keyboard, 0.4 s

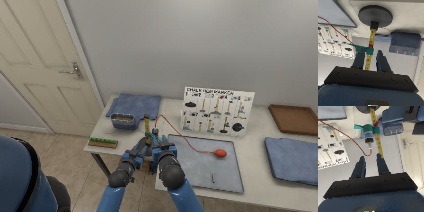R 1 611 373, -20 42 89, -98 -6 -19, 34. L -93 724 391, 29 43 86, -94 -2 33, 35. Base. Camera 1672, 0 72 69, 100 0 0

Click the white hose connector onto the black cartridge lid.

R> d7 r22 s26
